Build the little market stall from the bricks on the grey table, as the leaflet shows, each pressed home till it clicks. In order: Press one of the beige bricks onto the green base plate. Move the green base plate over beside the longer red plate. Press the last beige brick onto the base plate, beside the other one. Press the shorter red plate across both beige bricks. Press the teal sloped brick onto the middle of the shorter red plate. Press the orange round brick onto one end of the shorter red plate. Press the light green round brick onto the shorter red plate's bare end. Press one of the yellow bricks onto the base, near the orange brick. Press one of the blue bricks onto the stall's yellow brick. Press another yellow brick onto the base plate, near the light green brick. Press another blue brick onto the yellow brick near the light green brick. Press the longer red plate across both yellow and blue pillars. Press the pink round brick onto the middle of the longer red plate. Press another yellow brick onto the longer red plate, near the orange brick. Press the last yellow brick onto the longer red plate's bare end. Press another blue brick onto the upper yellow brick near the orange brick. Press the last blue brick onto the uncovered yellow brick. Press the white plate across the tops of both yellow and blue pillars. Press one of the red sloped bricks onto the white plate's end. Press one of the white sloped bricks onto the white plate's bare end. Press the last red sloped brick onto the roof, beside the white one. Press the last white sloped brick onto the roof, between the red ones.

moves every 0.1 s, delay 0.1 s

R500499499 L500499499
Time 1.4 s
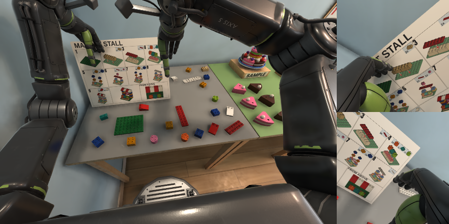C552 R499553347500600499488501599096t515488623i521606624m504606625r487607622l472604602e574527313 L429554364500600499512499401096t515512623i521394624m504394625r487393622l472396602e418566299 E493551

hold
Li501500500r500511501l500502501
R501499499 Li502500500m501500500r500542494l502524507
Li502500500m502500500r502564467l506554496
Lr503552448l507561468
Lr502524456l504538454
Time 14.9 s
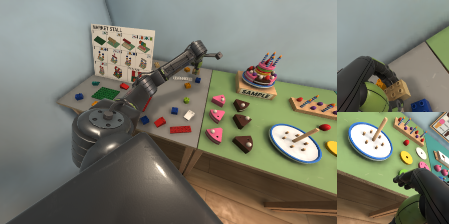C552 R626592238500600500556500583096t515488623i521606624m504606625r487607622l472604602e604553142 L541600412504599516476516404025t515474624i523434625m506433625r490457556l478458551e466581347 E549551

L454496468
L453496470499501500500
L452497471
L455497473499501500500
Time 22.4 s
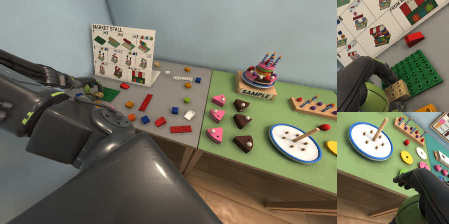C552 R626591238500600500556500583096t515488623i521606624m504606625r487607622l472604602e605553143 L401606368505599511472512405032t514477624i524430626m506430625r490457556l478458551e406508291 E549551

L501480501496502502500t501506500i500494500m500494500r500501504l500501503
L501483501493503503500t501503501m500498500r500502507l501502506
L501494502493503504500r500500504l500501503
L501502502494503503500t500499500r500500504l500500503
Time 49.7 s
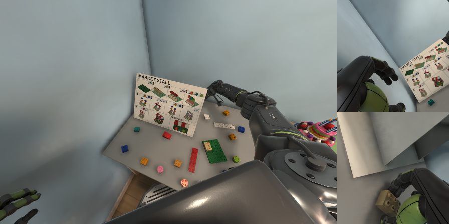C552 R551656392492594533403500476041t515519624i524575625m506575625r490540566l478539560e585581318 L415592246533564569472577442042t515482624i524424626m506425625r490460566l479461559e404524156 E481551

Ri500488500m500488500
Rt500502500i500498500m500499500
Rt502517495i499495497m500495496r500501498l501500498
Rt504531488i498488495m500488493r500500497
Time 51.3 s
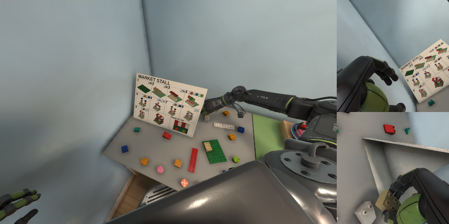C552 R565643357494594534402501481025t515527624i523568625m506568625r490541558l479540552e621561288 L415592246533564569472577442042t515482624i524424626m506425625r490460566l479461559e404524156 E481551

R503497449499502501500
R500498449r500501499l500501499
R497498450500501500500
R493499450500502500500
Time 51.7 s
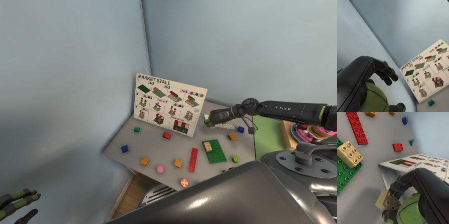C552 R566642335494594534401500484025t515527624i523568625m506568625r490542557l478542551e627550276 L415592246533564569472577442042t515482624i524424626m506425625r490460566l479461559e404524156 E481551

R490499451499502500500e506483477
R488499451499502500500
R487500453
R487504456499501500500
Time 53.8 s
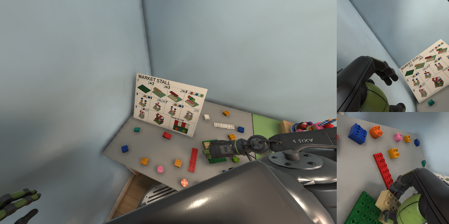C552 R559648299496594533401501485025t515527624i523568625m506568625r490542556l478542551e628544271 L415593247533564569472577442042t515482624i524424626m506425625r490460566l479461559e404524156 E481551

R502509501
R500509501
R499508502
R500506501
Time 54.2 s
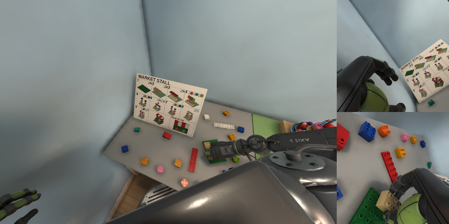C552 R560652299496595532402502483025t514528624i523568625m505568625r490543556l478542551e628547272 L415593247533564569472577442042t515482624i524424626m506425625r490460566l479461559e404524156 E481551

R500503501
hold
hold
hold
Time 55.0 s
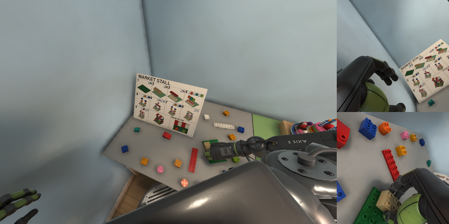C552 R560653299495594534401500486025t514528624i523568625m505568625r490543556l478542551e629549269 L415593247533564569472577442042t515482624i524424626m506425625r490460566l479461559e404524156 E481551

R500507500
R501510500499500500500
R502512500
R502513501t507535485
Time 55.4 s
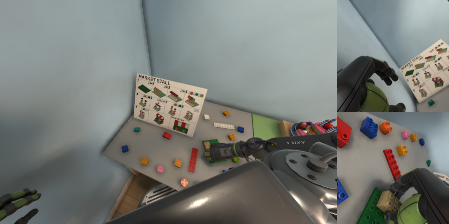C551 R561655299495594534401499486025t511528623i522568625m504568625r490543556l478542551e629551270 L415593247533564569472577442042t515482624i524424626m506425625r490460566l479461559e404525157 E481551

R502513501
R502512503
R501506504
R501501502500500500500 L502499503
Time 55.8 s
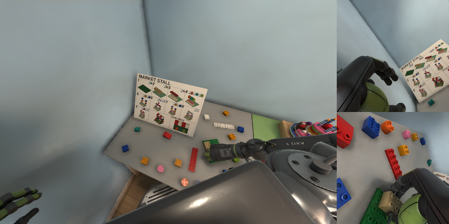C551 R561656299496594534401500486025t509528622i522568625m504569625r490543556l478542551e629551270 L416593247533564569472577442042t515482624i524424626m506425625r490460566l479461559e404525157 E481551

R501501502
hold
hold
hold
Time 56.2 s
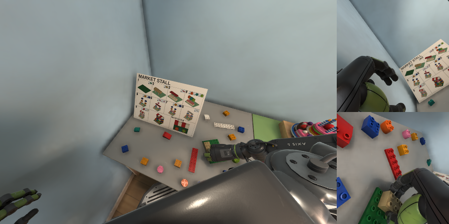C552 R561655299496593535401500487025t510528622i523568625m505569625r490543556l478542551e629551269 L415593247533564569472577442042t515482624i524424626m506425625r490460566l479461559e404524157 E481551

R501500502t504518495i499490498m501490497
R501499501t499500500i500499500m500499500
R500498501t500498500i500502500m500502500
R500497502499500500500t500497500i500504500m499504500
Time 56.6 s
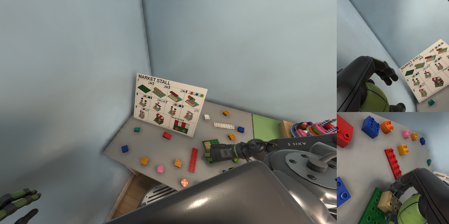C552 R561655299496594535401500486029t510525623i523569626m505570626r490543556l478542551e629550269 L415593247533564569472577442042t515482624i524424626m506425625r490460566l479461559e404524156 E481551

R500495502496500500500t501493500i500507500m500507500r500499502l500499501
R499494501493500500500t503492501i500506500m501507500r500498506l501497503
R498493501491500499500t504495501i501503500m501502500r500499504l500499504
R499492502489500498500r500499503l501498504 L499500501
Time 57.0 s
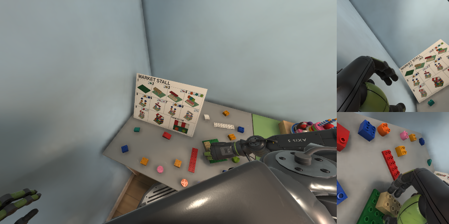C552 R561653299496596528401500487042t512519623i523575626m505577626r490541559l478540553e628548271 L415593247533564569472577442042t515482624i524424626m506425625r490460566l479461559e404524156 E481551

R499491502486500498500r500499505l501499506
R500489504485500498500
R499488504484500498500m501500500r500500504l500500503
R500491503487500498500
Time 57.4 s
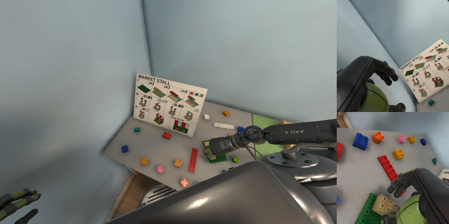C552 R561648299499600505401500487042t514519624i524575626m506575626r490540565l479539559e627546274 L415593246533564569472577442042t515482624i524424626m506425625r490460566l479461559e404524156 E481551

R500495502r500500501
R500498501498500500500
hold
R499500501
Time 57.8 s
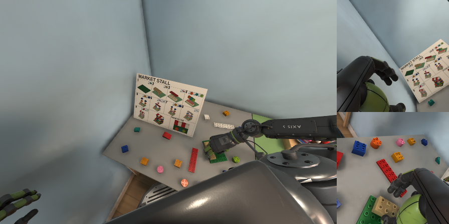C552 R561647299500600499401499487042t514519624i524575626m507575626r490540566l478539559e627547275 L415593246533564569472577442042t515482624i524424626m506425625r490460566l479461559e404524156 E481551

hold
hold
R500501504501500500500t501510501i500489500m500489500
R501501507502500500500t501511501i500487500m500487500
Rt501511500i500487499m500487499
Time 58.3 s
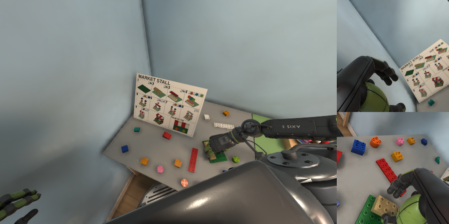C552 R561648300500600500401500487027t515525625i524567626m507567626r490540566l478539559e627547275 L415593246533564569472577442042t515482624i524424626m506425625r490460566l479461559e404524156 E481551

R499500502t500512500
R499504501t500504500i500494500m500494500
R500508501t500504500
R500510500i499500500m499500500
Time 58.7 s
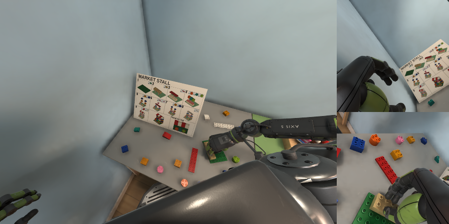C552 R561649301500600501401500487010t515534625i524559626m507558625r490540566l478539559e627549276 L415593246533564569472577442042t515482624i524424626m506425625r490460566l479461559e404524156 E481551

R501510500t501510497i499497498m499497498r500500499
R503512500499500499500t501514496i499496499m500497499r500500497l501501498
R502512500t501514496i499495499
Rt501513496i499494498m500498500r500500497l501500497
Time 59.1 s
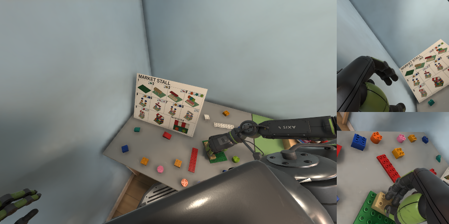C551 R561651301500600501401500487002t515539623i523559625m506553623r490540563l479540558e627550277 L415593247533564569472577442042t515482624i524424626m506425625r490460566l479461559e404525157 E481551

R501511499i499493498r500501497l500500498
Rt502513495i499493497m500498499l500500498
R501511499t502514495i499492497r500501498l500501498
Rt502515495i499491497m500498499r500501498l500501498
Rt502516494r499501498l500501498
R500510499i498490497m500498499r499501498l500501498
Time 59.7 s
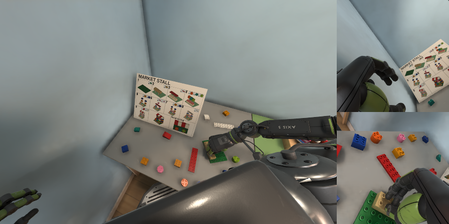C551 R562651301500600500401500487001t515540623i524560625m506551622r490542559l478541553e627550277 L415593247533564569472577442042t515482624i524424626m506425625r490460566l479461559e404525157 E481551

R500505499t502517493i498489496r500501498l500501498
R499501500500499500500t502516494i498490497r500501498
R498500500t502515494m499500500r500501498
Rt502514495i499490497l500500499
Rt502511496i499491497m500501501
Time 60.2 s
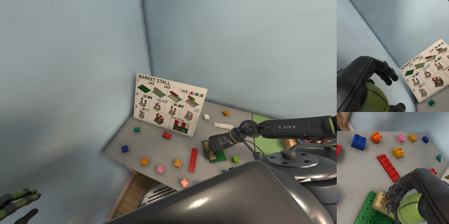C552 R561651301500600500401500486000t515541623i524560626m506551622r490543557l478542552e627550277 L415593247533564569472577442042t515482624i524424626m506425625r490460566l479461559e404524156 E481551

Rt502510497i499492498m500502501
R500500500t501508497i498493498
R500499500t501507498m500502501
R500495500t501500499i499498499m501506502r500499502l500499501
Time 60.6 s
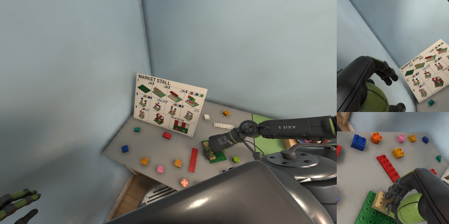C552 R561650301500600500401500486001t514541623i524560626m506552623r490543556l478542551e627549277 L415593246533564569472577442042t515482624i524424626m506425625r490460566l479461559e404524156 E481551

R500488501t501487501i500508500m501516503r500498506l501497503
R500481501t501479501i501513499m501521502r500498505l501498507
R500476501t500480501i500514500r500499507
R500472501m500509500l500500504
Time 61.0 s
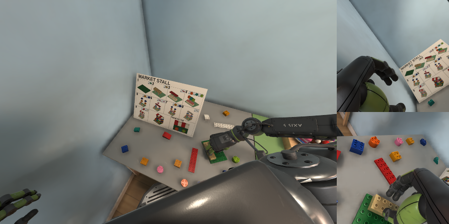C552 R561644300500600500401500486028t515527624i524569625m507570625r490541561l479539556e627546275 L415593246533564569472577442042t515482624i524424626m506425625r490460566l479461559e404524156 E481551

R499472501t500495500r500499503
R499482500r500500502l500500502
Rr500500501
hold
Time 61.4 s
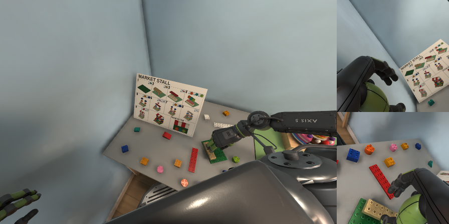C552 R561635301500600501401500486042t515518624i524575625m507575625r490540566l478539560e628539270 L415593247533564569472577442042t515482624i524424626m506425625r490460566l479461559e404524156 E481551

hold
R500500501i500501500
Rt500497501i500505501m499496498
Rt500488502i497515502m498481487
Rt500477501i495521501m499473471
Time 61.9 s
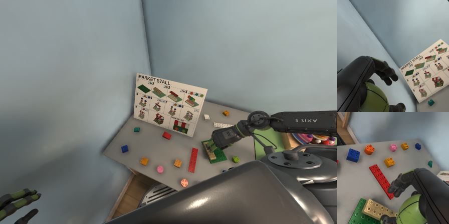C552 R561635301500600500401500486043t515518624i524576626m506575625r490540566l478539560e628539270 L415593246533564569472577442042t515482624i524424626m506425625r490460566l479461559e404524156 E481551

Rt500474498i493522498m501474456
Rt500481497i494516496m502486467
hold
Rm500499494
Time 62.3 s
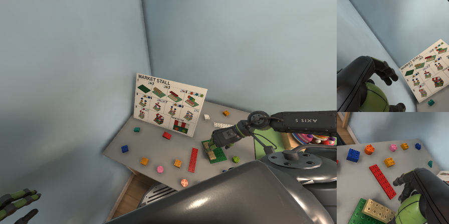C552 R561635301500600500401500486068t515490624i516603625m506543580r490540566l478539560e628539270 L415593246533564569472577442042t515482624i524424626m506425625r490460566l479461559e404524156 E481551

Rm500500495
Ri500501500m500501496
hold
hold
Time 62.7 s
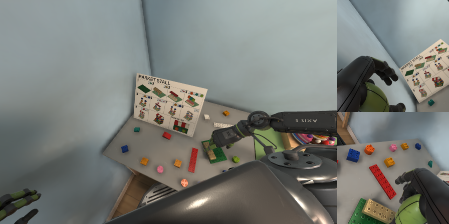C552 R561635301500600500401500486072t515488623i515606623m506543574r490540566l478539560e628539270 L415593246533564569472577442042t515482624i524424626m506425625r490460566l479461559e404524156 E481551

R503500490500492500500t500505501i500490502
R506502479500483500500t500512502i500488502
R509503471500476500500t500514501i500487501
R511503466500472500500t500512498i500488493
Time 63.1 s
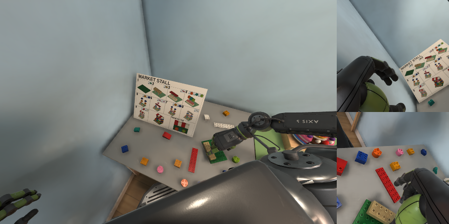C552 R563636294500600501405500470059t515496625i515595626m506544574r490540566l478539560e628538269 L415593246533564569472577442042t515482624i524424626m506425625r490460566l479461559e404524156 E481551

R512505464500471500500t500510492i500489488e501500497
R511507464500471500500t500512485i501488483
R511509465500471500500t501510485i501490488
R511511464500470499500t501510489i500497494
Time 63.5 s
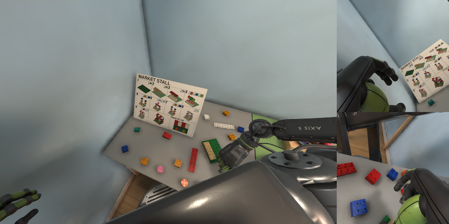C552 R568639278499600501427500432034t515512614i516579611m506544574r490540566l478539560e628539269 L415593247533564569472577442042t515482624i524424626m506425625r490460566l479461559e403524156 E481551

R511513464500470499500t500505495i500497499
R511515465500471500500t500503498
R510517467500471500500t500501499i500498499
R509517470500472500500t501505499i501496498m500500498r500500498l501500498
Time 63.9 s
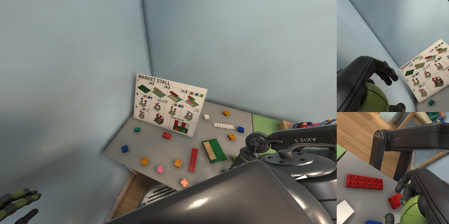C552 R573645262499600501464500407026t516519607i516575608m506544574r490540566l478539560e627544274 L415593247533564569472577442042t515482624i524424626m506425625r490460566l479461559e404524156 E481551

R508516474500474499500t500501500i500499500m499500500r500499500l501500500
R507514479500478499500m500500501r500500501
R505514483500487500500i500502501m500500501r500500501l500500501
R504513487i500501500
